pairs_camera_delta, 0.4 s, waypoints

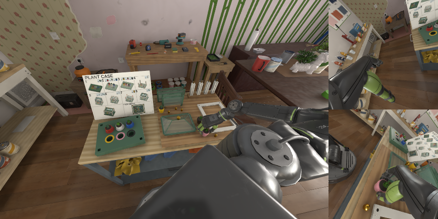R 253 136 668, 1 68 74, -100 2 0, 34, tips 15 22 124, 24 72 125, 7 72 125, -10 40 59, -21 39 54. L -493 295 110, 0 67 74, 63 58 -53, 96, tips 15 12 123, 21 -106 124, 4 -106 125, -13 -107 122, -28 -104 102. Base. Head -39 48. Camera 625, 0 -67 -74

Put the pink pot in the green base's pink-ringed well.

R: position x=-43 y=-26 z=-32 rotation rx=+0.1 ry=-1.1 rz=-0.9 grip=-15 thumb thumb_x=+1 thumb_y=+6 thumb_z=-1 index index_x=+0 index_y=-4 index_z=-1 middle middle_x=+0 middle_y=-4 middle_z=-1 ring ring_x=-1 ring_y=+1 ring_z=-2 little little_x=+0 little_y=+1 little_z=-1 | L: position x=+0 y=+0 z=+0 rotation rx=-0.1 ry=+0.1 rz=-0.1
